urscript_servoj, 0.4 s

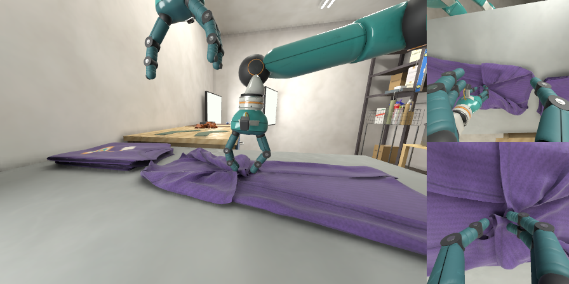R joints 103 89 -81 118 94 -74 8, 458 -288 38, 4 4 -100, 72 70 5, 29, tips 0 -24 146, 12 23 147, -12 23 147. L joints 146 19 -86 59 -53 101 112, 444 -119 259, -14 6 -99, 76 65 -6, 115, tips 0 67 145, 12 -65 146, -12 -65 147. Torso joints 387. Base. Head -28 10. Camera 178 -44 168, 87 -46 -17, -47 -88 0
servoj([1.7939, 1.5509, -1.4176, 2.0626, 1.6476, -1.2889, 0.1460]) # right
rq_move(196) # right
set_thumb([0.000, -0.024, 0.146]) # right
set_index([0.012, 0.023, 0.147]) # right
set_middle([-0.012, 0.023, 0.147]) # right
servoj([2.5522, 0.3389, -1.4999, 1.0245, -0.9280, 1.7653, 1.9539]) # left
rq_move(23) # left
set_thumb([0.000, 0.067, 0.145]) # left
set_index([0.012, -0.065, 0.146]) # left
set_middle([-0.012, -0.065, 0.147]) # left
set_torso([0.387])
set_base([0.000, 0.000, 0.0000])
set_head([-0.4893, 0.1757])

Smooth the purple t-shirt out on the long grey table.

servoj([1.8050, 1.5572, -1.4079, 2.0639, 1.6617, -1.3049, 0.1432]) # right
rq_move(175) # right
set_thumb([0.000, -0.029, 0.146]) # right
set_index([0.012, 0.028, 0.147]) # right
set_middle([-0.012, 0.028, 0.147]) # right
set_head([-0.4866, 0.1759])
